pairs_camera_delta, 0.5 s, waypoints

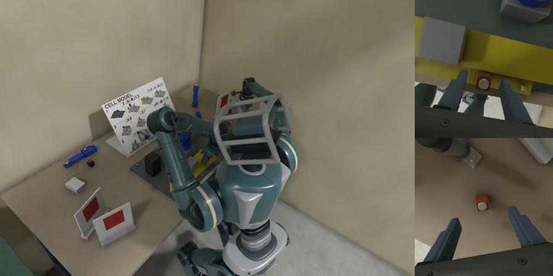R 232 -170 1684, -8 75 65, -24 -65 72, 68. L -5 98 1238, -31 59 75, 59 -50 64, 46. Base. Camera 1029, 9 -75 -65

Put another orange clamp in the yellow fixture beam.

R: position x=+0 y=+1 z=+0 | L: position x=-79 y=-28 z=-37 rotation rx=-0.5 ry=-0.4 rz=+0.4 | base forward=+0 left=+0 turn_left=+0.0
